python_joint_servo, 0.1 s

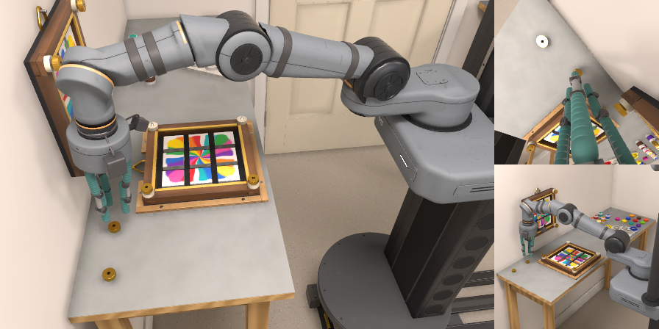R joints -1 -11 63 38 -27 88 -103, 742 104 74, 9 0 -100, 100 -2 9, 31. Torso joints 702. Camera 544 667 700, -9 -72 -69, -99 12 0
arm.servo_j([-0.011, -0.190, 1.102, 0.659, -0.465, 1.533, -1.797])
arm.gripper.move(0.031)
torso.move(0.702)

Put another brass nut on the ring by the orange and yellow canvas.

arm.servo_j([-0.007, -0.191, 1.165, 0.644, -0.429, 1.456, -1.795])
